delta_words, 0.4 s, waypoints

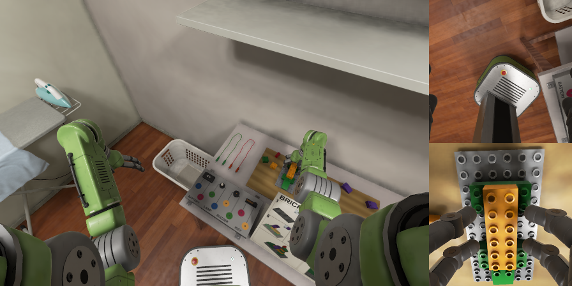R 424 841 433, 0 100 0, 85 0 -53, 44, tips 19 -30 146, 18 30 146, -18 30 146, -18 -30 146. L -358 618 285, 0 100 0, 81 0 58, 126, tips 18 74 147, 18 -74 147, -18 -74 147, -18 74 147. Base. Camera 901, 0 81 58, 100 0 0

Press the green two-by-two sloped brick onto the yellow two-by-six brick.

R right 12 up 24 near 12 cw 15 open 1t500500500i500501500m500501500r500500500 L left 1 near 1 tipaway 0 B500500500
